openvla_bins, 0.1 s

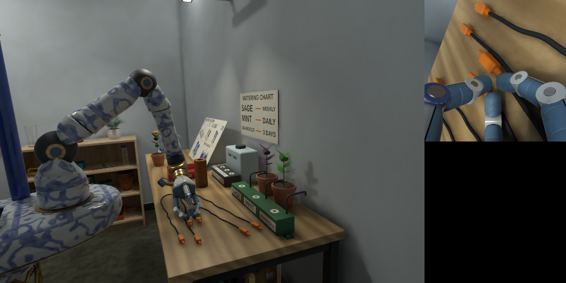R -72 240 782, 29 65 -70, -11 76 65, 9, tips 0 -13 146, 11 3 146, -12 4 146. Base. Camera 384, -5 -98 -17

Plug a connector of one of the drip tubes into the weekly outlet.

128 128 128 128 128 128 21 128 128 128 128 128 128 128 129 129 128 128 128
